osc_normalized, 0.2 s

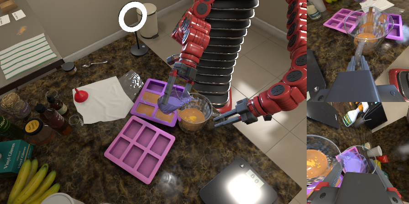R 750 -249 196, 83 -23 -50, 25 -65 71, 72. L 738 -75 74, 12 -70 -71, -99 -16 -1, 16. Camera 1087 -218 743, -52 -16 -84, -17 98 -8

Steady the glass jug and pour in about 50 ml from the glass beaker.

[-0.002, 0.011, 0.055, 0.185, 0.055, 0.006, -0.56, 0.000, 0.000, 0.000, 0.000, 0.000, 0.000, 0.99]
